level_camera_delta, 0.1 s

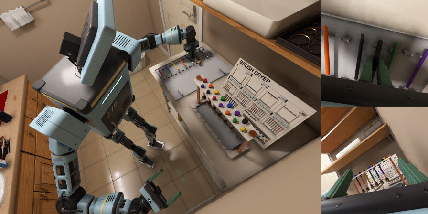R -104 684 75, 77 -45 45, 61 31 -73, 99. L 90 871 1050, 1 100 -1, 91 0 43, 11. Base. Camera 906, -17 82 54, 98 20 0

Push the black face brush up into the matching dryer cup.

R500500500 L498473488498503500489 B500500500
